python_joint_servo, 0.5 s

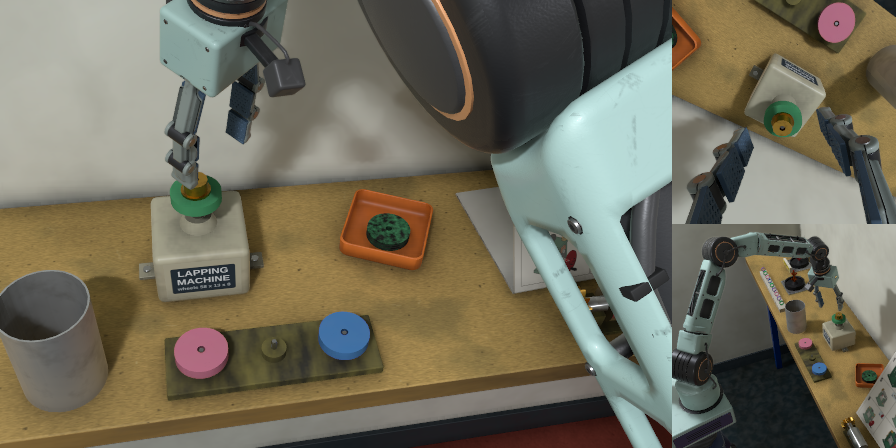R joints -36 39 -38 82 29 56 139, 635 124 231, 21 4 -98, -54 84 -8, 70. Torso joints 430. Base. Camera 79 267 697, 63 -33 -71, -39 -92 8
arm.servo_j([-0.634, 0.673, -0.667, 1.438, 0.503, 0.971, 2.433])
arm.gripper.move(0.070)
torso.move(0.430)
base.move(0.000, 0.000, 0.000)

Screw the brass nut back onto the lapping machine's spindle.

finish()
